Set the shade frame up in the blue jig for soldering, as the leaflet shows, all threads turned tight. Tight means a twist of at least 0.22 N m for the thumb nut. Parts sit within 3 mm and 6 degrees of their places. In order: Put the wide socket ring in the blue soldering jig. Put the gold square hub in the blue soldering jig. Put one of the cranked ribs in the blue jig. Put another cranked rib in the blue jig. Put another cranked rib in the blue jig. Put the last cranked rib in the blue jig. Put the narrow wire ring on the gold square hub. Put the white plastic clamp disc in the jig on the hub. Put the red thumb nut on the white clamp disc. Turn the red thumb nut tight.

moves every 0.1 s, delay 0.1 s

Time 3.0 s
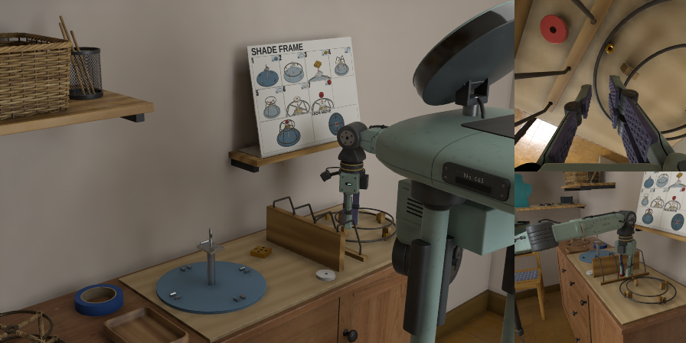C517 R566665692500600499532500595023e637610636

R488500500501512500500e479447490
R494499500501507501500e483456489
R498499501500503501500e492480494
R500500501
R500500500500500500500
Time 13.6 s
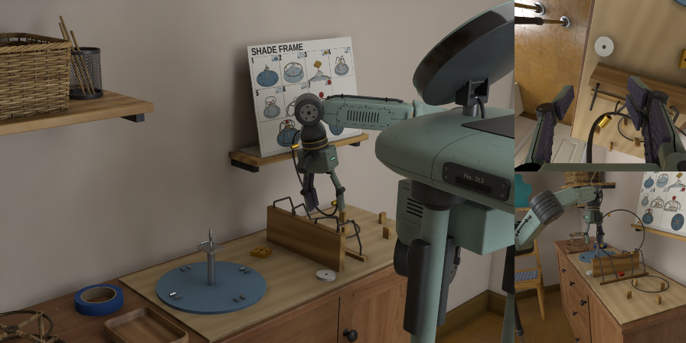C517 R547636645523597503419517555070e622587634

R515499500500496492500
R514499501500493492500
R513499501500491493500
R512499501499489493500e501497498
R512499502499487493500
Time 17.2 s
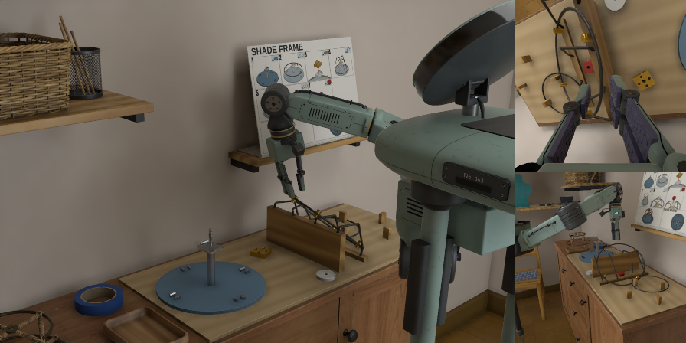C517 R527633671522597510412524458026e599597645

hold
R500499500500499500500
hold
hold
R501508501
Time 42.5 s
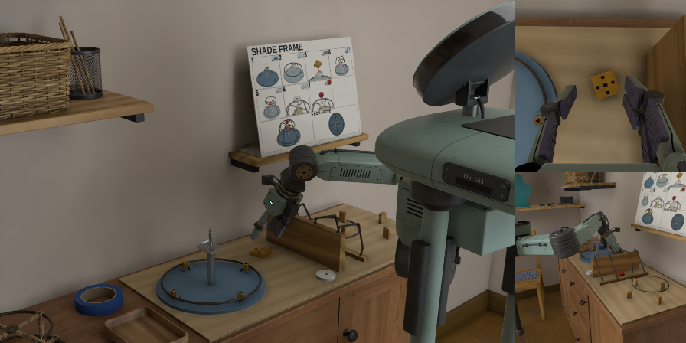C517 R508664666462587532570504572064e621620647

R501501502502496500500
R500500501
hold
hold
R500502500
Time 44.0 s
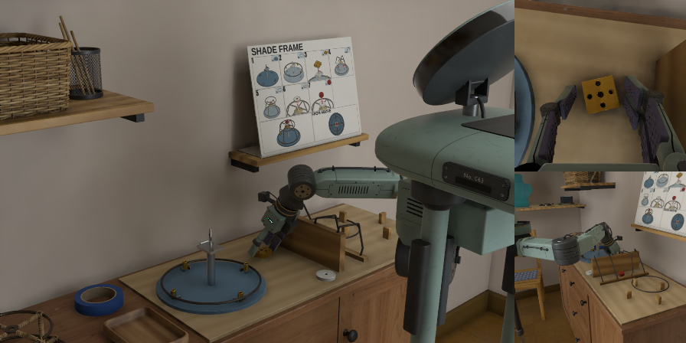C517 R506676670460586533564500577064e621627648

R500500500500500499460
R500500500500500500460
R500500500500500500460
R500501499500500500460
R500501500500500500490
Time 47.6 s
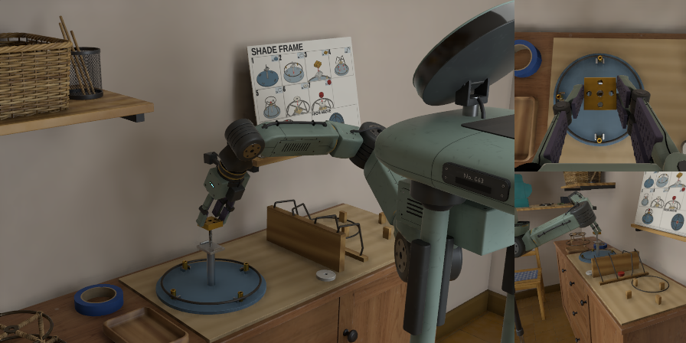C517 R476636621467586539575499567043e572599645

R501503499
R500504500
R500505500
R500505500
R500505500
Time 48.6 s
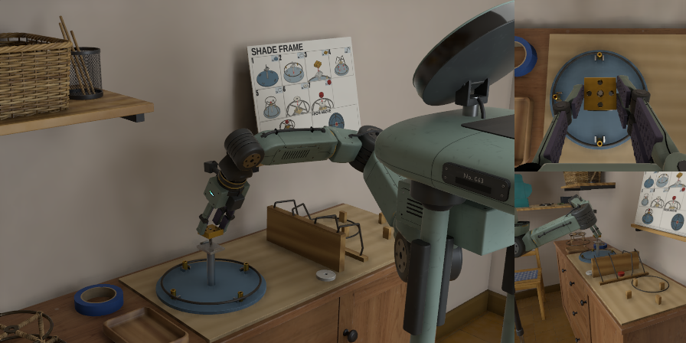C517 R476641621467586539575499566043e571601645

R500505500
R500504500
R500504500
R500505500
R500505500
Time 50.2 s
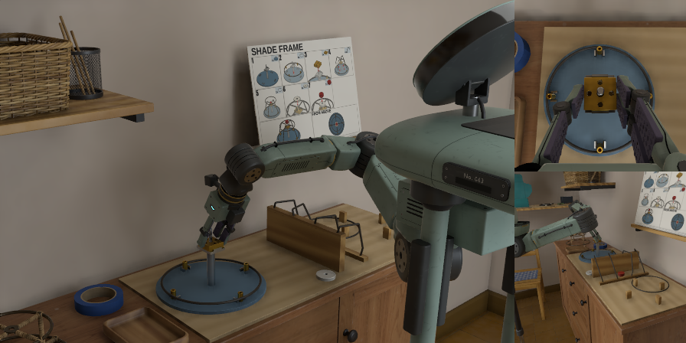C517 R476649621467586539575499566043e571605647

hold
hold
hold
hold
hold
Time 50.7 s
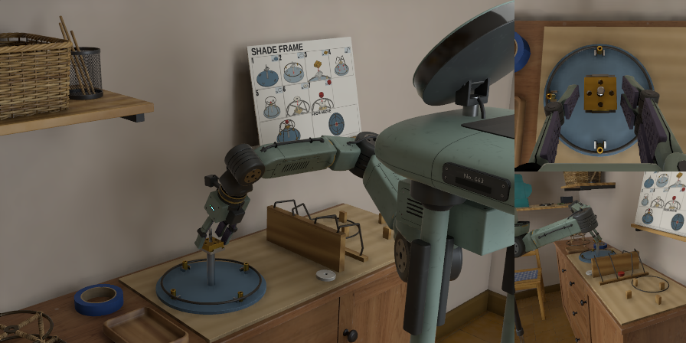C517 R476649621467586539575499566057e571605647

R501494499
R504484497499501500500e502489496
R511475498498507499500
R520469501496516499500
R529469506495524499467
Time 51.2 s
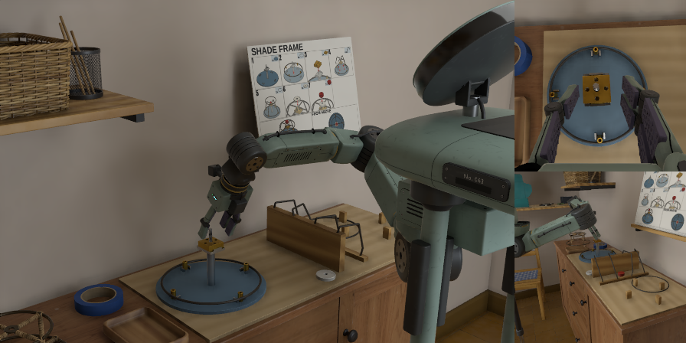C517 R479642620470587539580500561057e572601646

R538471511494531499500e516479494
R545478515495533500500e523481494
R549484518497534500500e528484495
R551491519499534499500e529488496
R552497520500533498500e530491496
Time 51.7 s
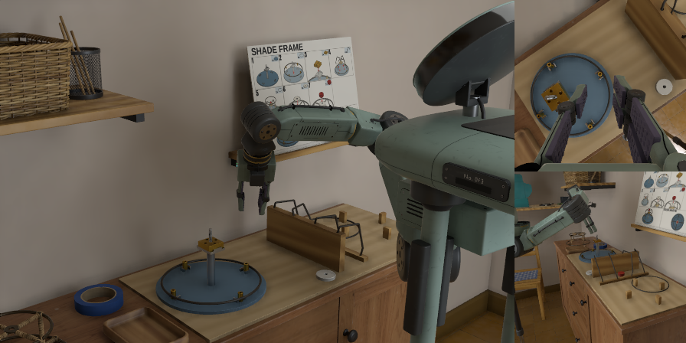C517 R502629627494590542600504507031e583592643

R553500522500533498500e534493496
R552501521500531498500e534494495
R553504522500530498500e536497494
R553507523500528498500e538500493
R551510524500524498500e539502492
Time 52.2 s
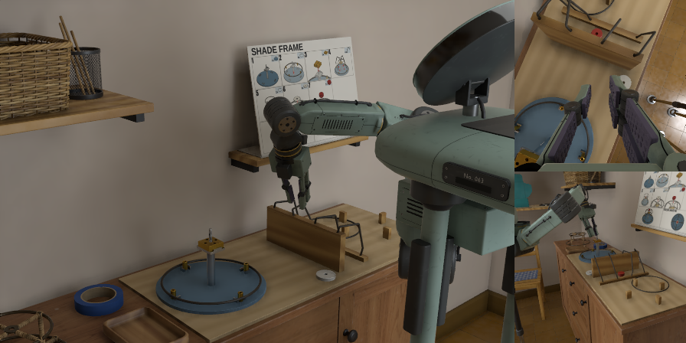C517 R530630639520590538587502451024e602589641

R549513524500520498500e540506492
R546517524500515498500e538510492
R542520524500511499500e537511491
R537521523500507499500e534501485
R531519520501504499500e528498484
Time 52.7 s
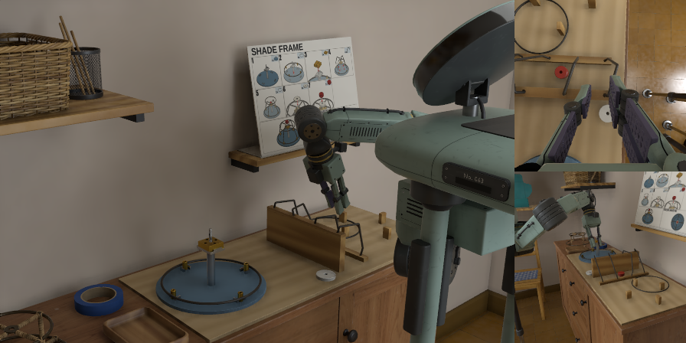C517 R555638652532590530569500427024e623593637

R523515515e521504490
R516511511e515508495
R509507506500500500500e509505497
R505503503
R502501501
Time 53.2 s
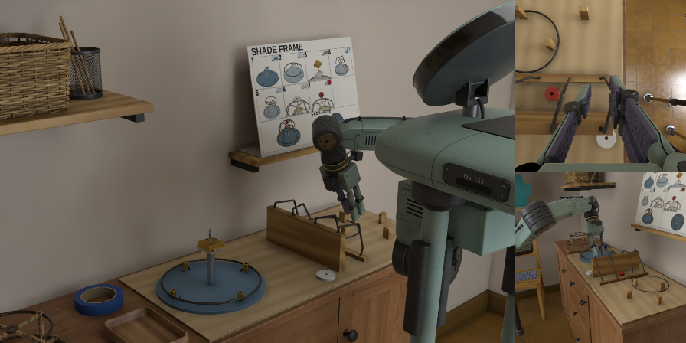C517 R564645659533589530567500426024e634594632

hold
hold
R505496494504505503500
R510493488508510507500
R510496487510513509500
R507502491510513509500
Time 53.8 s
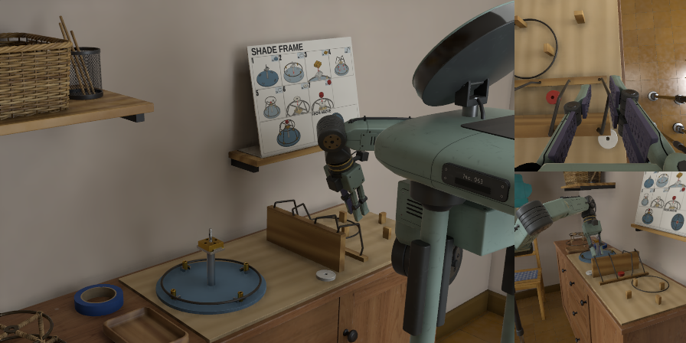C517 R567643656531589533561508421024e638594629

R504506495508511507500
R502507496505508505500
R500506498503505503500
R500503499
hold
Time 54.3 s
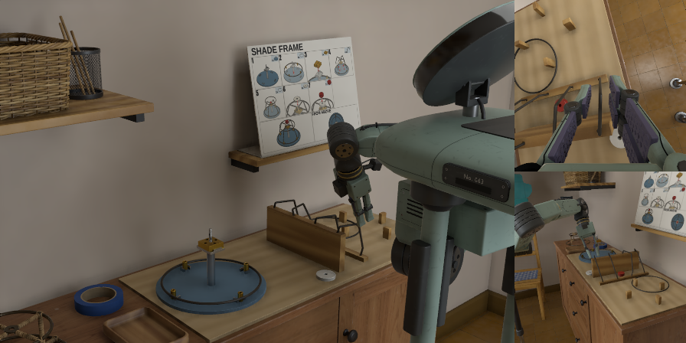C517 R569646653527588540545525414024e643595625

hold
hold
R499507502500500501500e501500500
R498515503
R497518504
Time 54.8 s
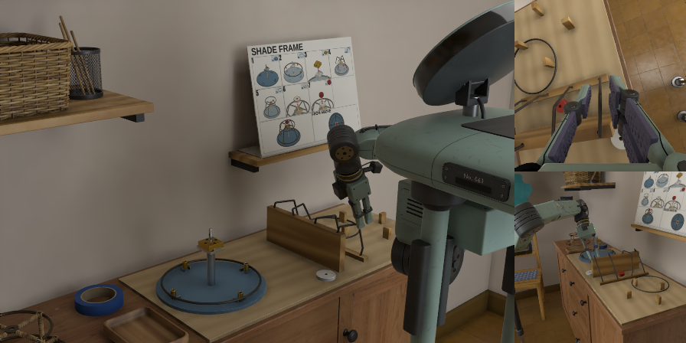C517 R569648654526588540544526414024e643595625

R497517504
R498513502
R498510502
R499506501
hold
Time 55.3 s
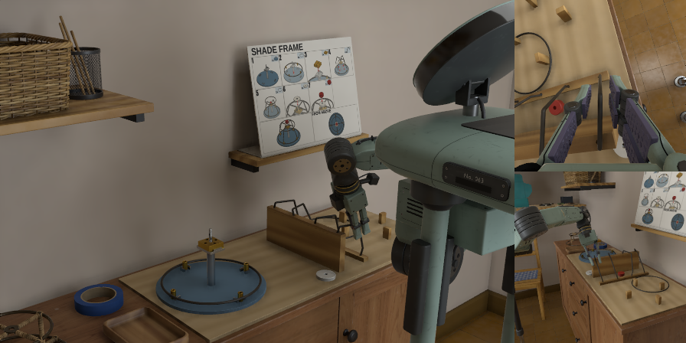C517 R567656655526588540544526414024e642598628

hold
R500500500500500500476
hold
hold
hold
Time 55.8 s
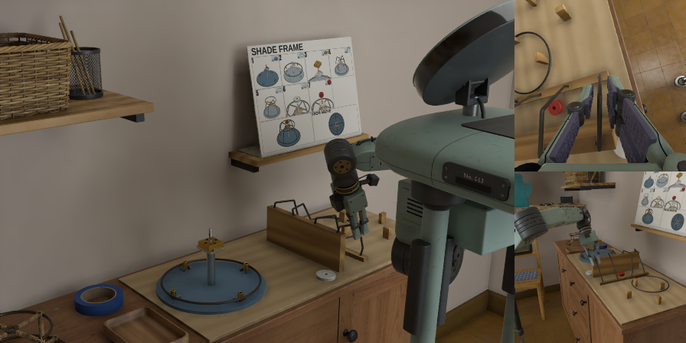C517 R567656655526588540544526414015e642599628

hold
hold
hold
hold
hold
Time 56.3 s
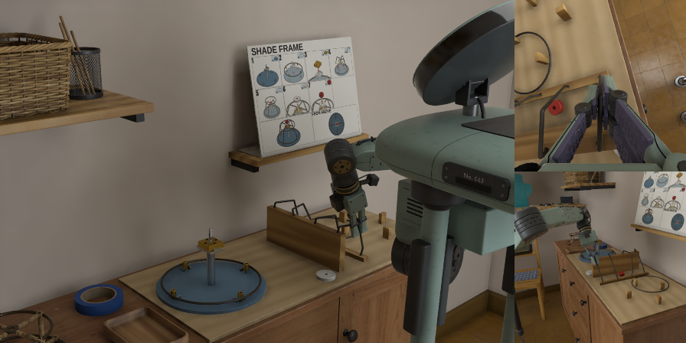C517 R567656655526588540544526414004e642599628

hold
R499499501498498499500
R499499502497496497500
R498500503496495496500
R498500503495494496500
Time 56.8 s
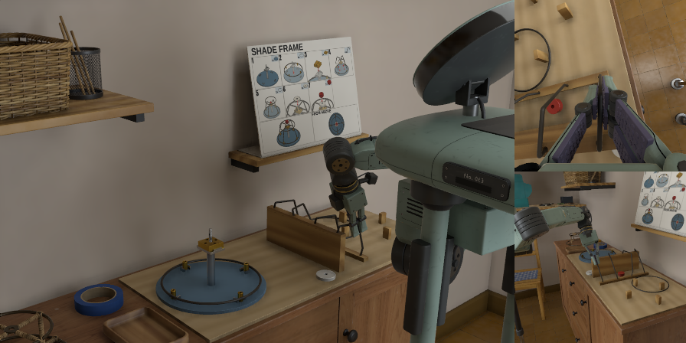C517 R567656656527588538548522415004e641599629

R498499503495494496500
R498499502495493496500
R498499503495494496500
R498500503496494496500e494498503
R497500503496494496500
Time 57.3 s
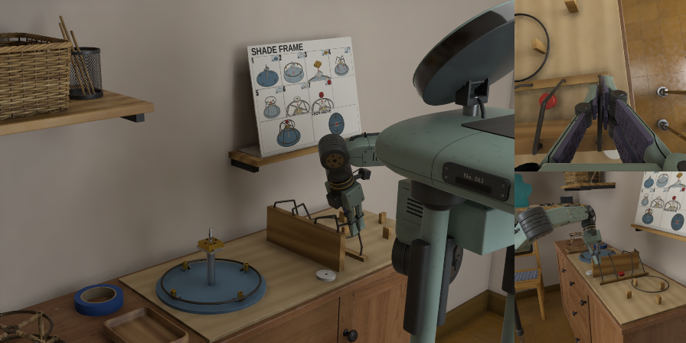C517 R566655657530589533559510420004e638599631

R497499503496494496500
R498499503496495496500
R499500502497496497500
R499500501498497498500
hold
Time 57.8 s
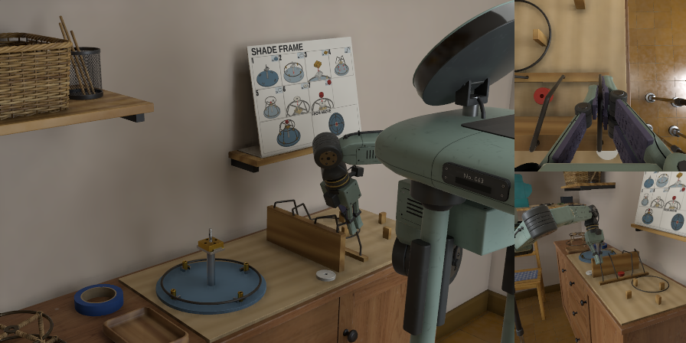C517 R565655659533589530567500425004e635598633

hold
hold
R500491500
R499481499500499500500e500490495
R495473496500494500500e499487494
R489469493500489500500e497488495
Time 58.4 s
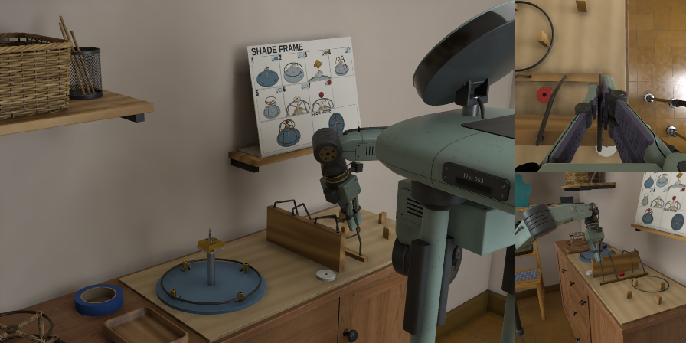C517 R565651659533590530568500426004e634596632

R482462489500484500500e493488497
R476457486500479500500e489487499
R470459485500475500500e485488502
R464464485500473499500e480491506
R455474486500471499500e473495511
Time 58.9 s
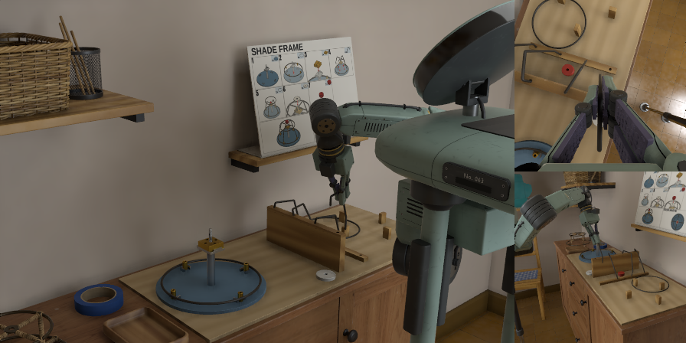C517 R554631652521590539588500453004e630590631

R449486486500471500500e470499514
R445495488500472501500e466501516
R444501490500475501500e464502515
R445507492500478500500e463504514
R444510492500480500500e461504512
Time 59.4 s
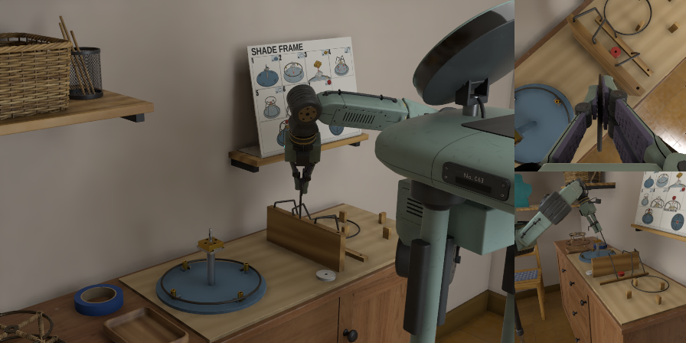C517 R527623645500590545600499502004e613588638

R445512493500482501500e461506511
R446513494500483501500e462508509
R446513495500484501500e462509507
R446513495500484501500e458519510
R446513495500484501500e457526511
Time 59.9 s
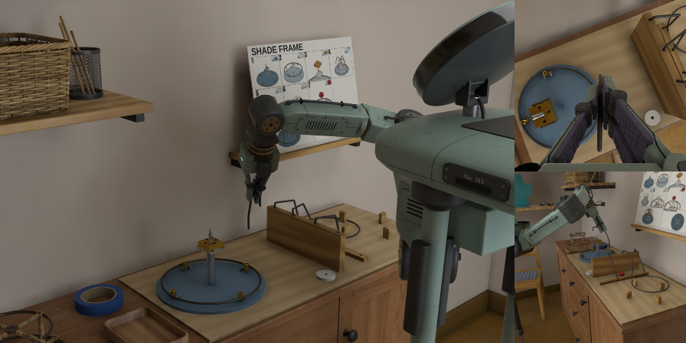C517 R497629641486590542593498535004e590591643

R446515495500484501500
R447515495501484501500
R450515494501485501500
R464519494500489501500
R477524494500492501500e487513501
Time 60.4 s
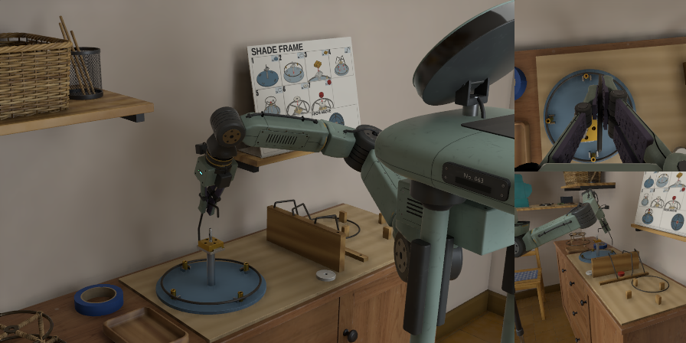C517 R469636637474590536579498561004e568601645

R490522496e497509502
R499518497
R502511499
R501505499
hold
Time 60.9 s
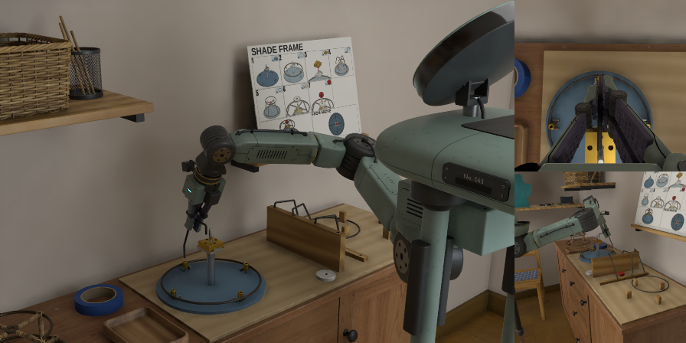C517 R463646635471589534574499567004e564606645

hold
hold
R501500500500499500500
R501501500
R501502501500499500500
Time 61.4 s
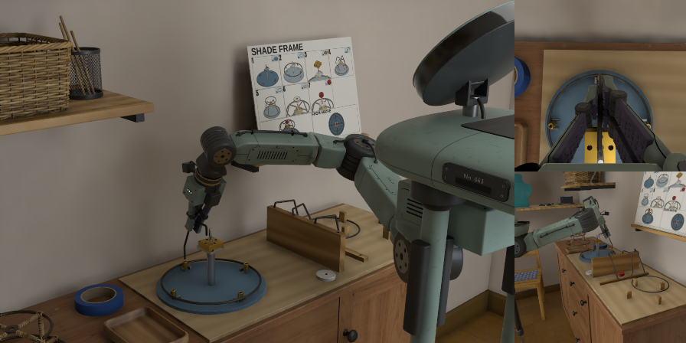C517 R463646635471589534574499567004e564606645

R501504501
R500505500
R500505500
R500505500
R500505500
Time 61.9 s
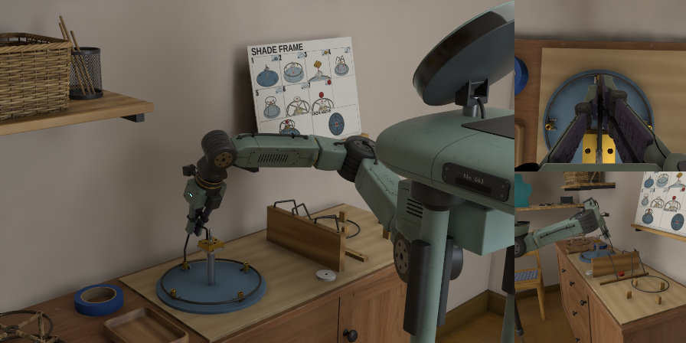C517 R463649635470589533574499568004e565607646

R500505500
R500504500
R500505500
R500505500
R500505500
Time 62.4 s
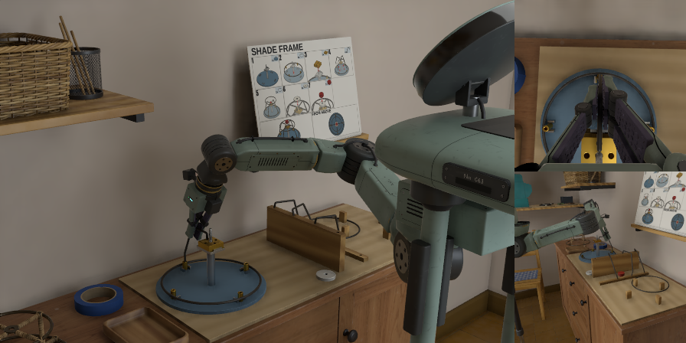C517 R463651635471589534574499568004e565609646

hold
hold
hold
R500500500500500500516
hold
hold
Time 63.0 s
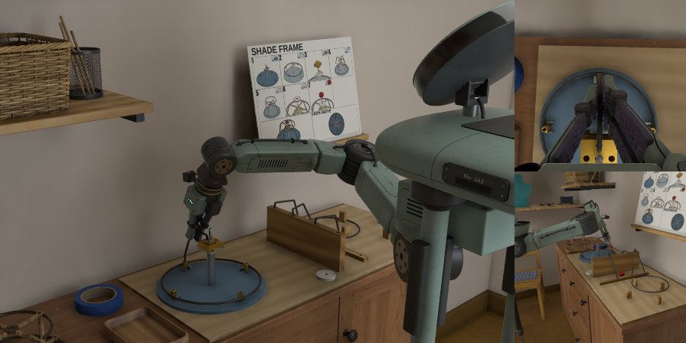C517 R463652635471589534574499568007e565609647

hold
hold
hold
R500494500
R501483500
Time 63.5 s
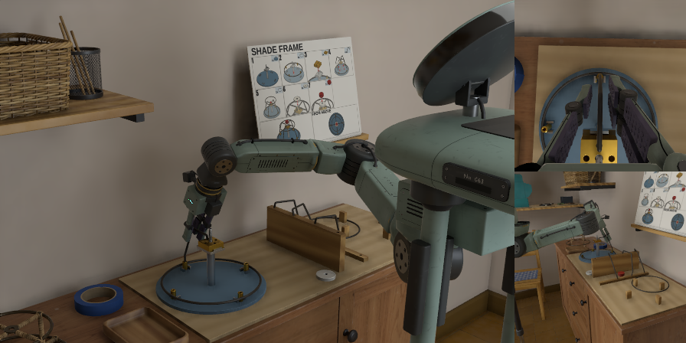C517 R463652635471590533574499568022e565610647

R503475500498506501500e501486496
R507473501496515502500e500484495
R512476502494523503500e501485495
R516480503492530504500e502488496
R518483504492534505500e503489497
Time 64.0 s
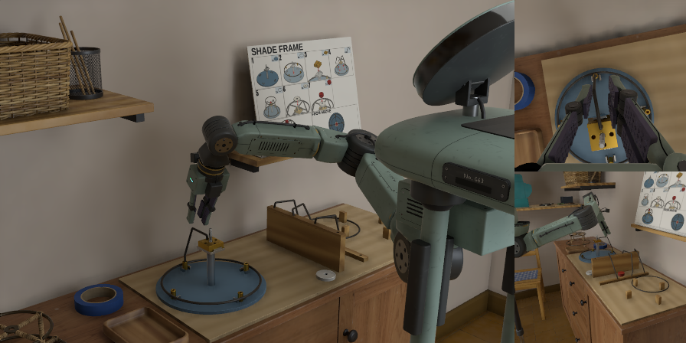C517 R467640636476591534588506547022e565603645

R519487505493535504500e502490497
R520489505493536503500e503491497
R520492506493535503500e503492497
R520493507493535503503e505493498
R520495507493535503500e506494499
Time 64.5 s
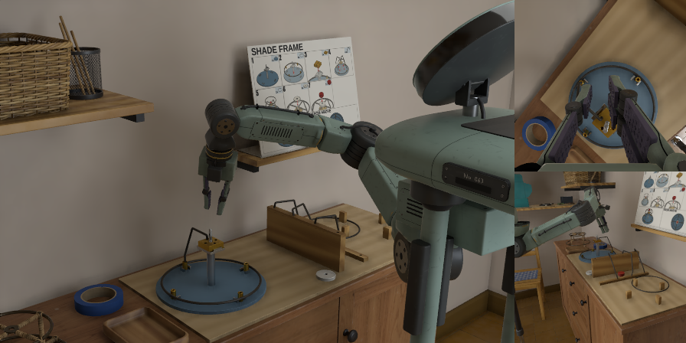C517 R478633639491594532597516481022e567598643

R520497506493535503500
R521498506494536504500
R520498507494535505500e514498502
R520499507494535505500e517498502
R520499507494534506500e519499503
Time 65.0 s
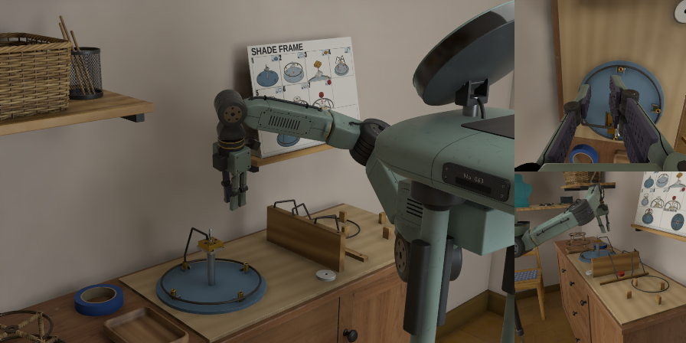C517 R489632642501598522563516424025e573596644

R520500507495534506500e522500503
R520501507496534507500e523499502
R519501507497535508500e526498501
R520500507498535508500
R520501508499535508500
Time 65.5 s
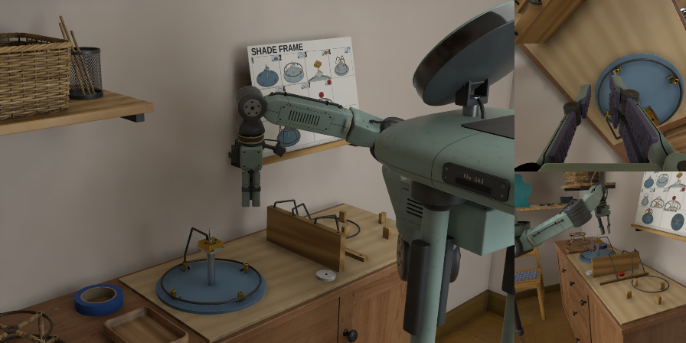C517 R500632646499599514501514401025e585596645

R520501508499535508500e528496497
R519501508500535508500e528493495
R520500508502534508500e527492493
R520501508503534507500e524501497
R520501508504535507500e520506499
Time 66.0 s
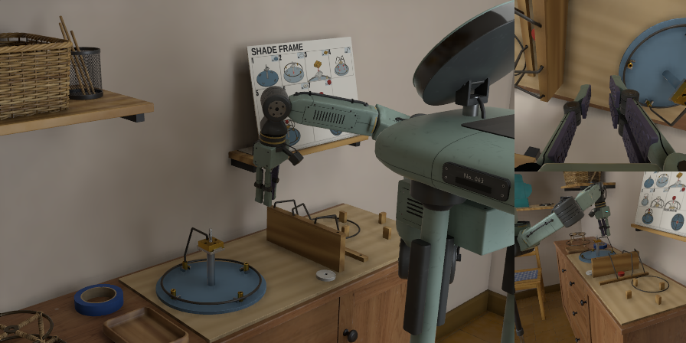C517 R511632651493598517438510422025e601593643

R521502508505535506500
R522503508505535506500
R522503509505534506500e516498495
R523504509505535505500e512504499
R524505509506535504500
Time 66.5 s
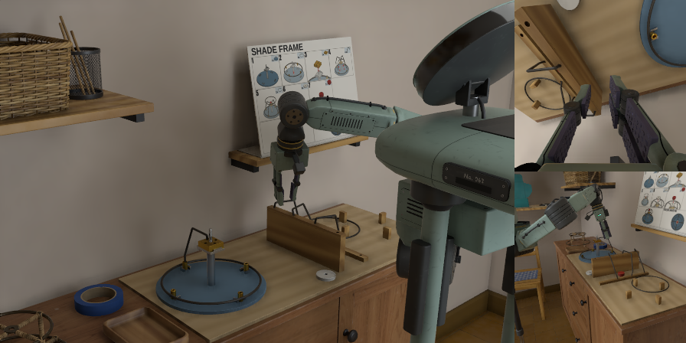C517 R522634655497595530403504478025e612593641

R524505509506534504500
R526506510506536505500
R527508510506536505500e512489489
R528509510507535504500
R530510510507534505500
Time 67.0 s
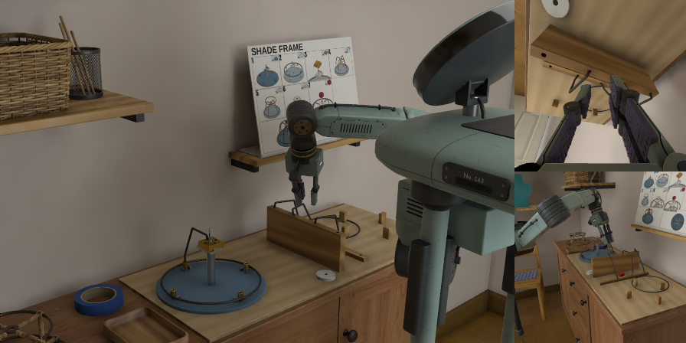C517 R536637661512592538410494542025e618591638

R531513510508533506500e515506497
R530514510508531506500e515514501
R527513509507526505500
R523511508506521504500
R516508505504514503500
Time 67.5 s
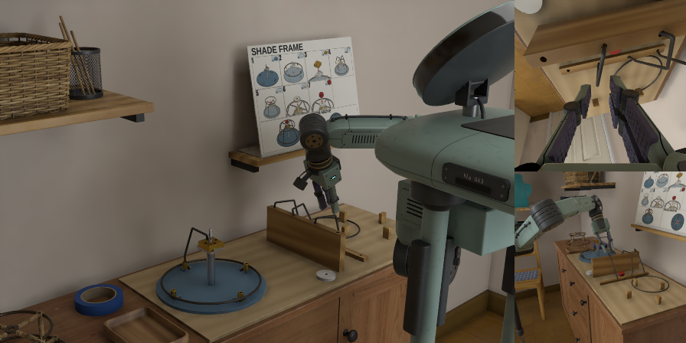C517 R552644666525588540447478582025e626593635

R510505503503508502500
R504503501502504500500
R502501501
hold
hold
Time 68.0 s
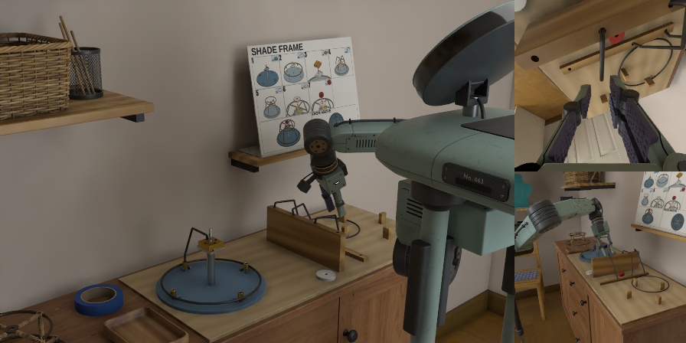C517 R556646668528587541457473586025e629594634

hold
R498507502
R497514504
R497517505
R497517504
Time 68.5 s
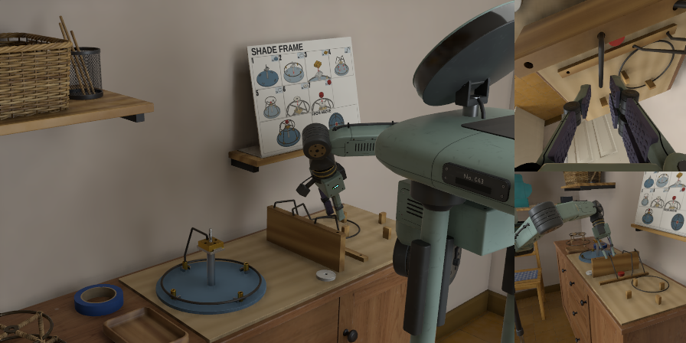C517 R555650669528587541457474586025e628595635

R497514503
R498511502
R499505501
hold
R500500500
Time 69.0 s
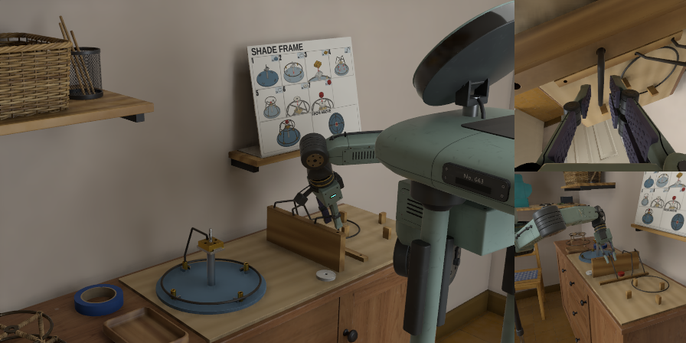C517 R554656670528587541457473586025e627599638

R500500500499500500475
hold
hold
hold
hold
hold
